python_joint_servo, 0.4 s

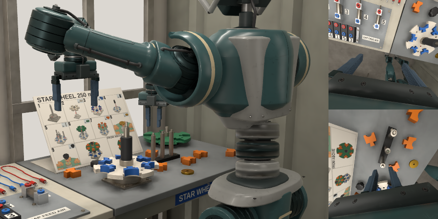R joints 83 29 -90 75 -95 85 105, 552 -161 161, 0 0 -100, -86 -51 0, 30. L joints 133 66 -123 118 -72 90 -133, 378 300 311, 0 0 -100, 1 -100 0, 110. Torso joints 493. Base. Camera -675 995 527, 70 -69 -18, -70 -71 1
right.servo_j([1.457, 0.507, -1.576, 1.304, -1.652, 1.483, 1.837])
right.gripper.move(0.030)
left.servo_j([2.326, 1.153, -2.142, 2.059, -1.257, 1.564, -2.314])
left.gripper.move(0.110)
torso.move(0.493)
base.move(0.000, 0.000, 0.000)

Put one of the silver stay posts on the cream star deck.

right.servo_j([1.391, 0.490, -1.598, 1.254, -1.688, 1.414, 1.813])
